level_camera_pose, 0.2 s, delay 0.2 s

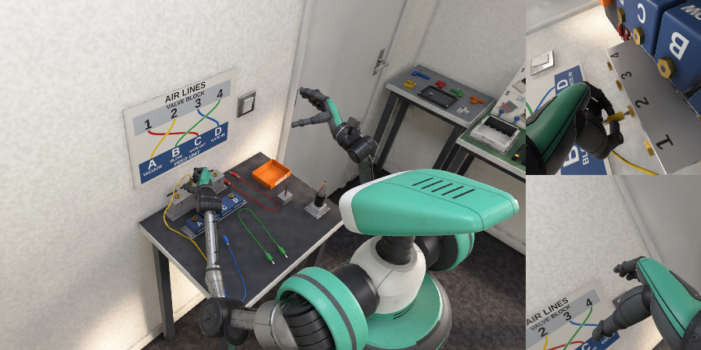R 179 624 978, -93 20 30, 19 -43 88, 96, tips 15 -12 123, 21 106 124, 4 106 125, -13 107 122, -28 104 102. L -148 966 987, -77 35 53, -56 -1 -83, 2, tips 18 -34 106, 19 -57 107, 6 -46 62, -10 -43 56, -22 -42 50. Base. Camera 1076, 8 68 73, 99 -11 0
R545656495407520530519457588096t500500500i500500500m500500500r500500500l500500500 L463742497423535553444499417002t500500500i500500500m500500500r500500500l500500500 B500500500

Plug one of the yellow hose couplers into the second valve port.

L462746496423535553444499417000t501486493i503515491
